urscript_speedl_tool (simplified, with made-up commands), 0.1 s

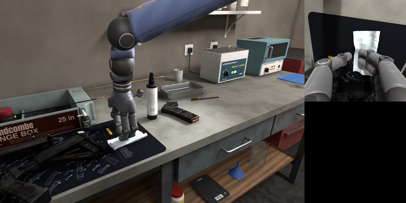R -116 392 637, -8 99 10, 59 13 -80, 17, tips 0 -22 177, 15 18 177, -15 19 177. Camera 419, -1 39 92, 100 1 0

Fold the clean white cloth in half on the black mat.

speedl(in_tool([-0.012, 0.018, -0.004, 0.00, 0.01, 0.09]), a=5)
rq_move(210)
set_thumb([0.000, 0.000, 0.000])
set_index([0.000, 0.000, 0.000])
set_middle([0.000, 0.019, 0.005])
